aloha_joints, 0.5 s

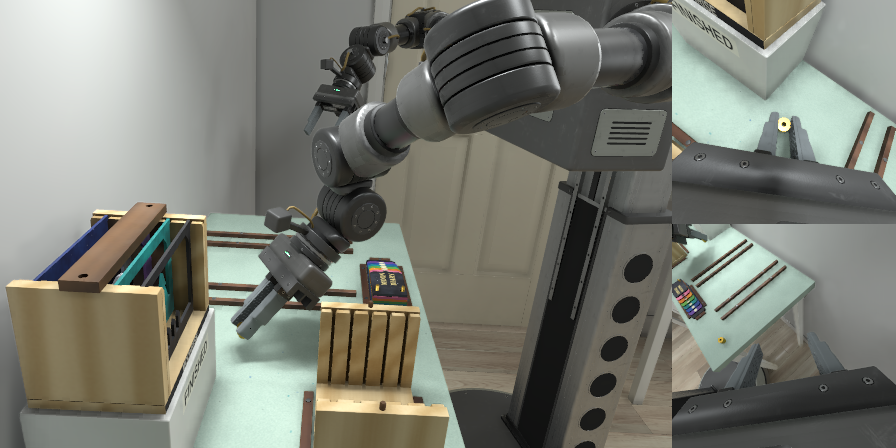R joints 105 93 -115 134 -38 -2 -99, 416 -366 167, 50 50 -71, 71 -71 0, 63. L joints 91 28 -123 102 -54 -51 -5, 629 259 48, 69 17 -71, 24 -97 0, 16. Torso joints 707. Camera 662 876 441, -22 -90 -37, -98 21 6
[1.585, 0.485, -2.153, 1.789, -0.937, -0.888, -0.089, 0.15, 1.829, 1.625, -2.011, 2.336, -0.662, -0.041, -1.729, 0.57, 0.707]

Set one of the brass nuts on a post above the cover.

[1.524, 0.920, -2.133, 2.225, -0.303, -0.835, -1.216, 0.10, 1.832, 1.628, -2.010, 2.336, -0.666, -0.038, -1.729, 0.57, 0.706]
